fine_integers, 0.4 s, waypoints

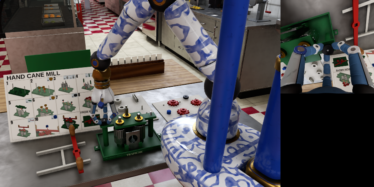R 396 269 136, -1 2 -100, 87 49 0, 23, tips 0 -18 145, 19 10 146, -17 8 146. Base. Camera -417 630 689, 75 -49 -44, -55 -83 -1
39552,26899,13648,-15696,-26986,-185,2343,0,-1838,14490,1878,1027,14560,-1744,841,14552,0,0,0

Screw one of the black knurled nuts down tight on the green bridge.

39500,27109,13723,-26406,-16903,-357,871,0,193,13389,-938,-374,12758,991,-579,12718,-55,-35,3
